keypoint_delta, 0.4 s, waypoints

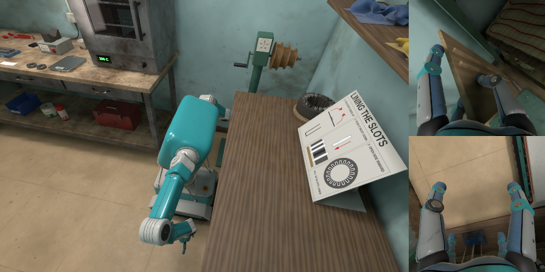R -97 1247 392, -25 97 6, 93 22 28, 126, tips 0 -73 123, 72 0 123, 0 72 123, -72 0 123. L 627 1103 1118, 72 62 -33, -41 -1 -91, 3, tips 0 5 122, 75 0 122, 0 -12 122, -89 0 115. Base. Camera 1605, 2 71 71, 100 -3 0

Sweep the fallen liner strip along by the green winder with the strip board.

R500500500500500500500500500t500500500i500500500m500500500r500500500 L493498502504499503500499495t500476481i500500500m500533472r504500503 B500500500
